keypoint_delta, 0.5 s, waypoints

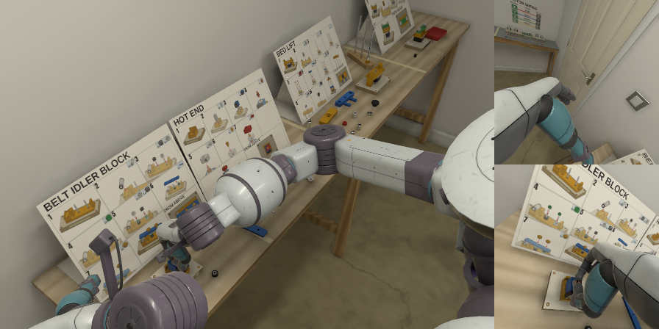R -185 953 718, 0 100 -2, -57 1 82, 0, tips 23 43 133, 27 70 135, 9 56 78. L -286 593 348, -42 62 67, 74 -19 64, 119, tips 21 14 152, 30 -130 154, 6 -130 154. Base. Camera 1017, 0 65 76, 100 0 0

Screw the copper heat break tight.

R500499497501500496502500512t500495500i499507500m500500502 L500500500500500499500500500 B500500500
